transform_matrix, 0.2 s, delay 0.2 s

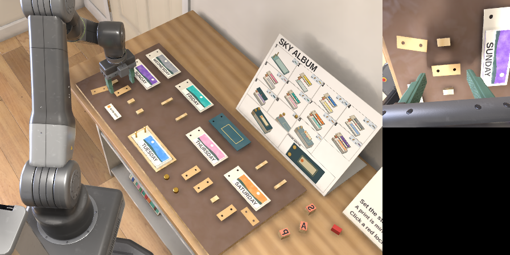R 571 -22 60, 0 0 -100, 71 -71 0, 72. Base. Camera -429 -420 1208, 59 9 -80, 15 -99 0
matrix: 0.706 0.708 -0.003 0.571 0.708 -0.706 -0.001 -0.022 -0.002 -0.001 -1.000 0.060; gripper: 0.072
base: 0.000 0.000 0.000

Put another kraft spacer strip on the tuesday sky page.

matrix: 0.707 0.708 -0.002 0.572 0.708 -0.707 0.000 -0.022 -0.001 -0.002 -1.000 0.050
